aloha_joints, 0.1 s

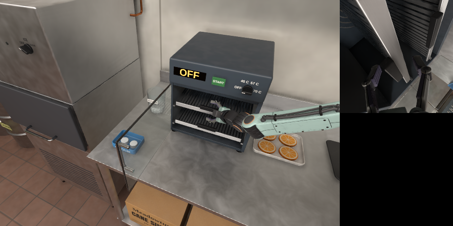R joints -52 56 -14 80 34 0 -29, 531 280 175, 88 -7 -47, -40 41 -82, 57. Camera 43 646 642, 72 -28 -63, -36 -93 1
[-0.903, 0.983, -0.237, 1.400, 0.595, -0.008, -0.510, 0.62]

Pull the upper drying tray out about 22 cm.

[-0.898, 0.989, -0.238, 1.392, 0.590, -0.008, -0.512, 0.62]
